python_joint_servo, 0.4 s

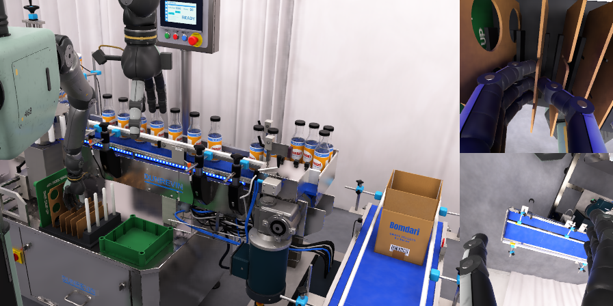R joints -30 147 61 109 -84 48 65, 446 -190 840, 0 0 -100, 0 100 0, 126, tips 0 -75 145, 23 74 147, 0 74 147, -23 74 147. L joints -5 57 -116 44 19 3 -94, -89 650 98, -11 11 -99, 91 -38 -14, 0, tips 0 9 146, 23 -8 148, 0 -8 147, -23 -8 148. Torso joints 922. Base. Camera 660 -1035 1146, -4 91 -40, 100 6 4
right.servo_j([-0.519, 2.559, 1.068, 1.901, -1.464, 0.839, 1.139])
right.gripper.move(0.126)
right.move_thumb(0.000, -0.075, 0.145)
right.move_index(0.023, 0.074, 0.147)
right.move_middle(0.000, 0.074, 0.147)
right.move_ring(-0.023, 0.074, 0.147)
left.servo_j([-0.079, 0.992, -2.030, 0.776, 0.323, 0.060, -1.645])
left.gripper.move(0.000)
left.move_thumb(0.000, 0.009, 0.146)
left.move_index(0.023, -0.008, 0.148)
left.move_middle(0.000, -0.008, 0.147)
left.move_ring(-0.023, -0.008, 0.148)
torso.move(0.922)
base.move(0.000, 0.000, 0.000)

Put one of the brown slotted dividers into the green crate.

left.servo_j([-0.079, 0.995, -2.031, 0.778, 0.324, 0.061, -1.645])
left.move_thumb(0.000, -0.014, 0.131)
left.move_index(0.023, 0.004, 0.141)
left.move_middle(0.000, 0.006, 0.140)
left.move_ring(-0.023, 0.004, 0.141)
